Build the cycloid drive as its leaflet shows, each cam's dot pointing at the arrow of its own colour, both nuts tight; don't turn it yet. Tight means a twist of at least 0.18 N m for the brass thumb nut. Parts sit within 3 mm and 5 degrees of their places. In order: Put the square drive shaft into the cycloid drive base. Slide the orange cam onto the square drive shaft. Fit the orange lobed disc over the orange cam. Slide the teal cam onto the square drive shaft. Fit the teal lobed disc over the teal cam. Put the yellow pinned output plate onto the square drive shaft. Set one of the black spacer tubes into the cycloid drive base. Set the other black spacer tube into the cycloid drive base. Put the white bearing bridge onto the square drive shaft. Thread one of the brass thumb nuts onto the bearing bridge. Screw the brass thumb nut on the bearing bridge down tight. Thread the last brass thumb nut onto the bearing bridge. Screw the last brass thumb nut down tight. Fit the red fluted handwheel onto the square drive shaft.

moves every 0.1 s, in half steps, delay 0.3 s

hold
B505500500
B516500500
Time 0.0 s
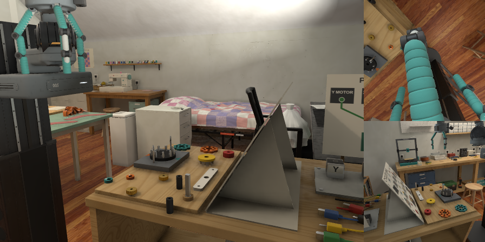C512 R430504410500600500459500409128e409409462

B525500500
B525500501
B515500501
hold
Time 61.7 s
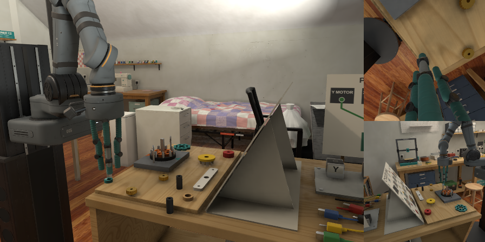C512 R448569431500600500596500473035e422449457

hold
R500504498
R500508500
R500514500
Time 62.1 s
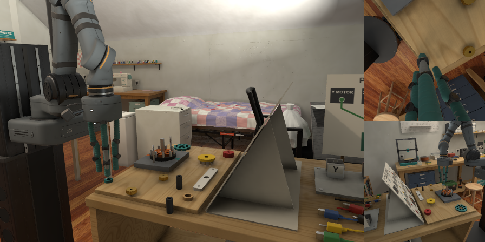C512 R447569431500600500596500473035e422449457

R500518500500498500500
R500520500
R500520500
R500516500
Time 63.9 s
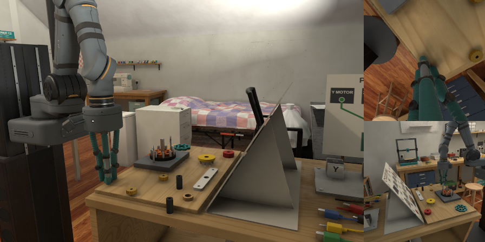C512 R447576431500600500597500474022e426451452

hold
R502496500
R502488502500504500500
R504478504500510500500
R508472507500518500500
R511466513500530500500
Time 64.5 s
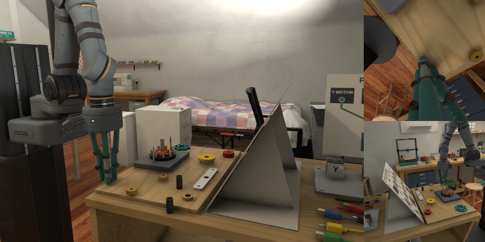C512 R447575431500600500597500474022e426450453

R515460515500542500500
R521456520500552502500
R524456524502562502500
R530458530502574500500
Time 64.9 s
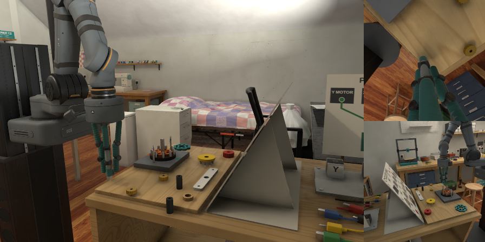C512 R449568433501600499590499456022e422448461

R534460532500584500500
R534466534500590502500
R535474537500590502500
R536482535500590500500
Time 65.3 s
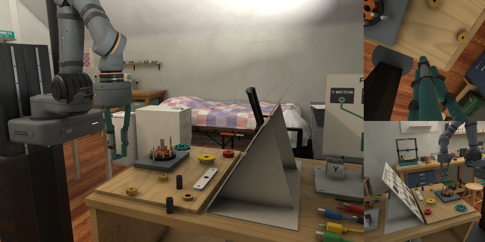C512 R455559439500600500557500418022e421447471

R536490535500592500500
R536496535500592500500
R536500535500590500500
R534500534500590498500
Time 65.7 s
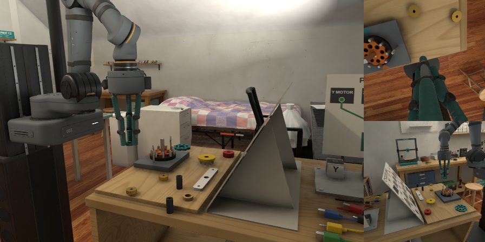C512 R463553447499600500490500400022e426447478

R534500534498592498500
R536500535498592500500
R535500537500590500500
R534500532500586500500
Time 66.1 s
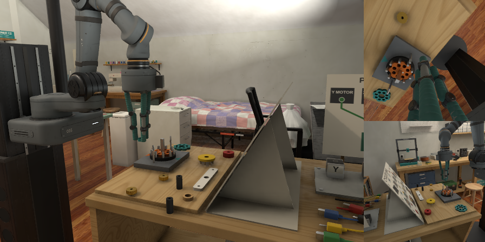C512 R470553454499600500428500430022e431447484

R530500530498582498500
R526502528498570498500
R522502524500558500500
R517504517500548500500
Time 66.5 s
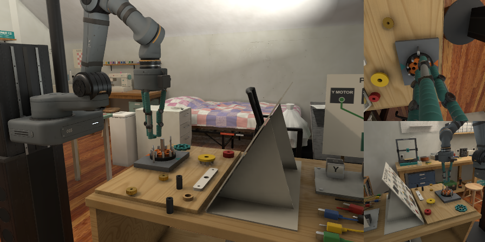C512 R478553462499600500400499491022e436448489

R513508513500538500500
R509506509500524498500
R506504504500514500500
R502502502500508500500
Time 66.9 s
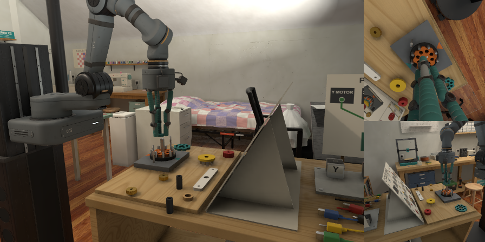C512 R483554466500600500406500533022e439449492

hold
hold
R500502500500500500500
R500504500500502500500
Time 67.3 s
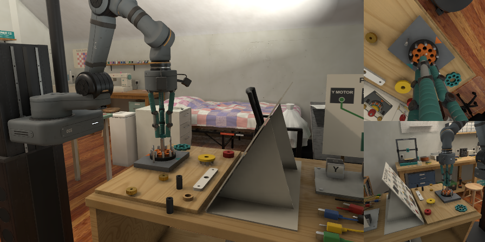C512 R484555468500600500410500543022e440450492

R500508500
R500508500
R500508500
R500506500
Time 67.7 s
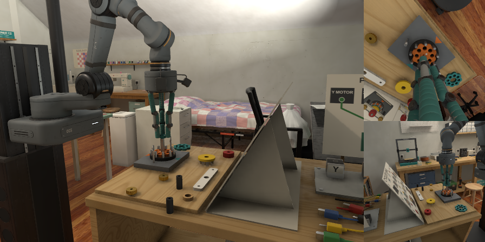C512 R484555467500600500410500543022e441450492

hold
hold
hold
R500504500
